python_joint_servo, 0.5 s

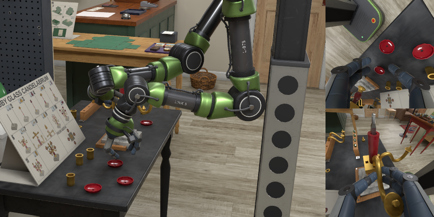R joints -45 30 59 -55 -104 -154, 485 -10 924, -29 -77 -57, -96 23 18, 4, tips 0 -12 144, 12 10 146, -12 9 147. L joints 21 -18 121 6 -75 -155, 377 267 856, -2 -39 -92, 77 58 -27, 37, tips 0 28 145, 12 -27 147, -12 -27 147. Torso joints 667. Base. Camera -24 1657 1491, 19 -93 -32, -98 -21 3
right.servo_j([-0.782, 0.532, 1.034, -0.966, -1.812, -2.689])
right.gripper.move(0.004)
right.move_thumb(0.000, -0.012, 0.144)
right.move_index(0.012, 0.010, 0.146)
right.move_middle(-0.012, 0.009, 0.147)
left.servo_j([0.359, -0.314, 2.112, 0.103, -1.303, -2.710])
left.gripper.move(0.037)
left.move_thumb(0.000, 0.028, 0.145)
left.move_index(0.012, -0.027, 0.147)
left.move_middle(-0.012, -0.027, 0.147)
torso.move(0.667)
base.move(0.000, 0.000, 0.000)

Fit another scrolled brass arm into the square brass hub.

right.servo_j([-0.782, 0.535, 1.019, -0.956, -1.804, -2.675])
right.gripper.move(0.000)
right.move_thumb(0.000, 0.003, 0.137)
right.move_index(0.012, -0.002, 0.141)
right.move_middle(-0.012, -0.004, 0.141)
left.move_thumb(0.000, 0.027, 0.145)
